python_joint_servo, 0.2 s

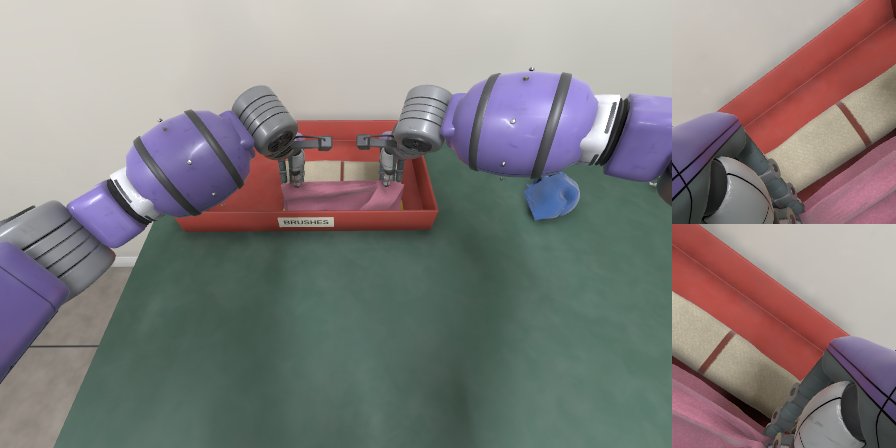R joints 102 34 -101 91 49 -60 72, 580 -105 107, -7 0 -100, 100 0 -7, 0, tips 14 40 124, 22 50 126, 3 47 125, -12 47 121. L joints 75 26 -61 90 32 -79 53, 578 82 106, -7 0 -100, -100 0 7, 0, tips 15 -40 124, 22 -50 126, 5 -49 126, -13 -47 122. Torso joints 471. Base. Head 0 54. Camera 140 0 550, 59 0 -81, 0 -100 0
right.servo_j([1.778, 0.589, -1.756, 1.586, 0.862, -1.052, 1.253])
right.gripper.move(0.000)
right.move_thumb(0.014, 0.040, 0.124)
right.move_index(0.022, 0.050, 0.126)
right.move_middle(0.003, 0.047, 0.125)
right.move_ring(-0.012, 0.047, 0.121)
left.servo_j([1.307, 0.462, -1.070, 1.567, 0.551, -1.373, 0.922])
left.gripper.move(0.000)
left.move_thumb(0.015, -0.040, 0.124)
left.move_index(0.022, -0.050, 0.126)
left.move_middle(0.005, -0.049, 0.126)
left.move_ring(-0.013, -0.047, 0.122)
torso.move(0.471)
base.move(0.000, 0.000, 0.000)
head.move(0.001, 0.944)

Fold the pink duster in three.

right.servo_j([1.755, 0.564, -1.755, 1.523, 0.888, -1.029, 1.217])
right.move_thumb(0.021, 0.077, 0.103)
right.move_index(0.018, 0.027, 0.114)
right.move_middle(0.005, 0.035, 0.118)
left.servo_j([1.302, 0.443, -1.071, 1.506, 0.564, -1.349, 0.896])
left.move_thumb(0.020, -0.079, 0.103)
left.move_index(0.018, -0.026, 0.113)
left.move_middle(0.005, -0.037, 0.118)
head.move(-0.001, 0.944)
